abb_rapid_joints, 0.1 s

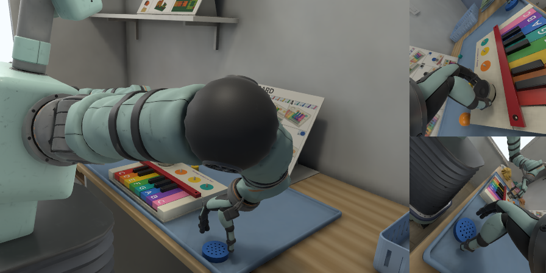R joints 85 111 -99 130 145 -50 -70, 330 -308 49, 0 0 -100, -1 100 0, 70, tips 12 -2 104, 18 80 106, 4 80 105. L joints 60 58 -46 121 89 -74 31, 467 91 65, -1 -1 -100, -50 86 -1, 43, tips 13 -11 104, 17 -67 106, 3 -67 105. Torso joints 164. Base. Camera -96 -758 474, 61 72 -32, 77 -64 4
T_ROB_R: MoveAbsJ [84.5,110.6,-99.2,129.6,145.5,-50.4,-70.4], vmax, fine, tool0;
T_ROB_R: g_MoveTo 69.7;
T_ROB_R: Set_thumb [12.5,-2.1,104.4];
T_ROB_R: Set_index [17.7,80.0,105.5];
T_ROB_R: Set_middle [3.7,80.5,105.4];
T_ROB_L: MoveAbsJ [60.3,57.7,-46.4,121.3,89.0,-73.9,31.4], vmax, fine, tool0;
T_ROB_L: g_MoveTo 43.1;
T_ROB_L: Set_thumb [12.9,-11.4,104.5];
T_ROB_L: Set_index [17.4,-66.8,105.6];
T_ROB_L: Set_middle [2.9,-67.4,105.3];
Set_torso [163.9];
Set_base [0.0,0.0,0.0];

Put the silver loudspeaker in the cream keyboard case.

T_ROB_R: g_MoveTo 69.6;
T_ROB_R: Set_thumb [12.5,-2.0,104.5];
T_ROB_R: Set_index [17.7,80.2,105.5];
T_ROB_R: Set_middle [3.7,80.2,105.3];
T_ROB_L: MoveAbsJ [59.7,57.6,-46.4,121.0,88.6,-73.2,30.7], vmax, fine, tool0;
T_ROB_L: g_MoveTo 28.2;
T_ROB_L: Set_thumb [12.9,-28.4,101.5];
T_ROB_L: Set_index [16.9,-55.4,104.2];
T_ROB_L: Set_middle [3.2,-61.2,104.2];
Set_base [0.0,0.1,0.0];
